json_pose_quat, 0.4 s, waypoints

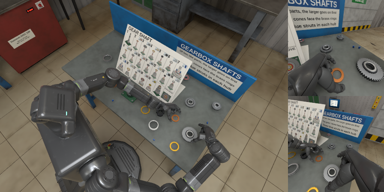R 551 -262 950, -21 45 -87, 91 42 0, 72, tips 15 -12 123, 15 106 124, 6 44 74, -10 40 66, -21 39 60. L 573 -77 813, 5 -61 -79, -100 -9 0, 50, tips 15 -2 124, 15 -91 125, 6 -44 75, -10 -41 66, -21 -39 59. Base. Camera 124 -353 1924, 28 42 -86, 82 -57 -1
{"right": {"position": [0.551, -0.262, 0.950], "rotation": [0.218, -0.520, -0.814, -0.139], "gripper": 0.072, "thumb": [0.015, -0.012, 0.123], "index": [0.015, 0.106, 0.124], "middle": [0.006, 0.044, 0.074], "ring": [-0.010, 0.040, 0.066], "little": [-0.021, 0.039, 0.060]}, "left": {"position": [0.573, -0.077, 0.813], "rotation": [0.221, 0.698, -0.638, 0.240], "gripper": 0.050, "thumb": [0.015, -0.002, 0.124], "index": [0.015, -0.091, 0.125], "middle": [0.006, -0.044, 0.075], "ring": [-0.010, -0.041, 0.066], "little": [-0.021, -0.039, 0.059]}, "base": [0.000, 0.000, 0.000]}

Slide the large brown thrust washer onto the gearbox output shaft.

{"right": {"rotation": [0.218, -0.520, -0.814, -0.140], "index": [0.016, 0.106, 0.124], "ring": [-0.010, 0.041, 0.066]}, "left": {"position": [0.577, -0.084, 0.800]}}
